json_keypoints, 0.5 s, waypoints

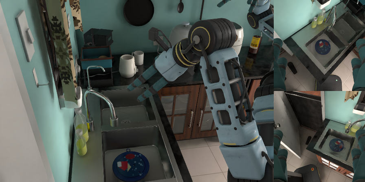R 320 -60 871, 21 82 -53, 95 -29 -8, 112, tips 19 -66 131, 19 66 131, -19 66 131, -19 -66 131. L 363 429 773, 69 -13 -72, 2 -98 20, 112, tips 19 66 131, 19 -66 131, -19 -66 131, -19 66 131. Camera 69 896 1106, 48 -67 -57, -81 -59 0
{"right": {"points": [295.3, -158.6, 934.7, 257.2, -40.8, 876.3, 382.9, -79.0, 865.9], "thumb": [18.6, -65.8, 131.2], "index": [18.6, 65.7, 131.2], "middle": [-18.6, 65.7, 131.2], "ring": [-18.6, -65.7, 131.2]}, "left": {"points": [280.7, 444.4, 858.6, 364.5, 364.2, 785.9, 361.5, 493.2, 759.5], "thumb": [18.6, 66.1, 131.0], "index": [18.6, -66.2, 131.0], "middle": [-18.6, -66.2, 131.0], "ring": [-18.6, 66.2, 131.0]}}

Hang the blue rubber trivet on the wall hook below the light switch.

{"right": {"points": [294.9, -158.7, 909.5, 256.8, -40.9, 851.0, 382.4, -79.1, 840.6]}, "left": {"points": [280.4, 444.0, 833.5, 364.2, 363.9, 760.8, 361.2, 492.9, 734.4]}}
